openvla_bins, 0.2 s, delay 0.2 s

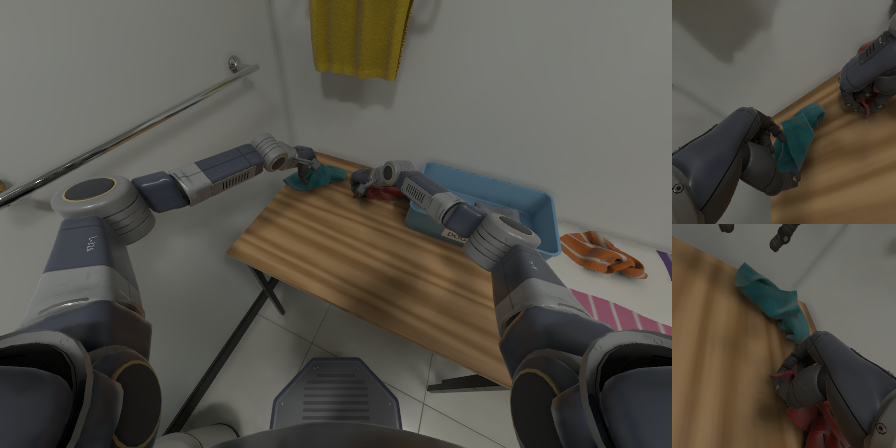R 78 -113 837, -8 52 85, -56 -73 39, 0, tips 16 38 123, 17 56 124, 7 45 63, -10 43 56, -22 42 51. L -89 -166 749, 7 45 89, -34 85 -40, 28, tips 15 -17 124, 15 -77 125, 6 -43 74, -10 -40 66, -22 -39 60. Base. Head 0 52. Camera 618, 0 -61 -79

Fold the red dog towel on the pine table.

129 125 115 128 129 129 2 128 128 128 128 128 128 128 128 128 128 128 128 128 128 128 128 128 128 128 128 128 75 128 128 128 128 128 128 128 128 128 128 128 128 128 128 128 128 128 128 128 128
